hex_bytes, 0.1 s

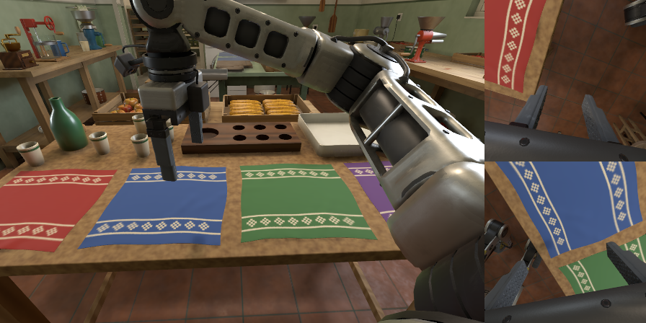R -96 195 339, 0 100 0, 18 0 98, 110. L -479 215 174, 0 100 0, 17 0 -99, 50. Base. Head -40 32. Camera 1128, 0 53 85, 100 0 0

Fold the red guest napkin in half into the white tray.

8008008008008008000008008008008008008008CB9597FE7C9800800
